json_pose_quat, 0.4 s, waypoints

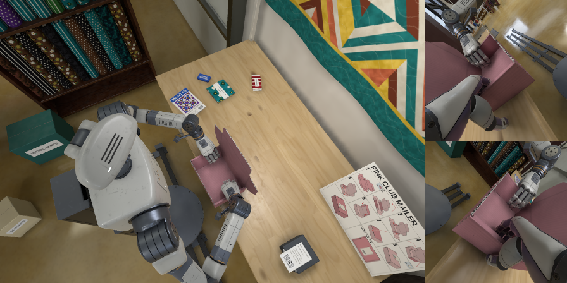R 373 -123 820, 18 0 -98, -6 100 -1, 45, tips 15 17 124, 21 77 126, 4 77 125, -13 78 121, -28 79 110. L 363 110 824, 19 -7 -98, -7 99 -9, 68, tips 15 -5 124, 21 -88 126, 4 -88 125, -12 -89 122, -28 -90 109. Base. Camera 217 -314 2021, 15 37 -92, 90 -43 -2
{"right": {"position": [0.373, -0.123, 0.820], "rotation": [0.090, -0.030, 0.995, -0.005], "gripper": 0.045, "thumb": [0.015, 0.017, 0.124], "index": [0.021, 0.077, 0.126], "middle": [0.004, 0.077, 0.125], "ring": [-0.013, 0.078, 0.121], "little": [-0.028, 0.079, 0.110]}, "left": {"position": [0.363, 0.110, 0.824], "rotation": [0.092, -0.038, 0.994, -0.041], "gripper": 0.068, "thumb": [0.015, -0.005, 0.124], "index": [0.021, -0.088, 0.126], "middle": [0.004, -0.088, 0.125], "ring": [-0.012, -0.089, 0.122], "little": [-0.028, -0.090, 0.109]}, "base": [0.000, 0.000, 0.000]}

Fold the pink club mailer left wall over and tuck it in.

{"right": {"position": [0.373, -0.123, 0.809], "rotation": [0.089, -0.031, 0.995, -0.016], "gripper": 0.031, "thumb": [0.015, 0.027, 0.123], "index": [0.021, 0.075, 0.126], "middle": [0.004, 0.076, 0.125], "little": [-0.028, 0.080, 0.110]}, "left": {"position": [0.364, 0.110, 0.822], "rotation": [0.090, -0.037, 0.995, -0.039], "gripper": 0.065, "thumb": [0.015, -0.008, 0.124], "middle": [0.004, -0.085, 0.125], "ring": [-0.012, -0.086, 0.122], "little": [-0.028, -0.088, 0.109]}}
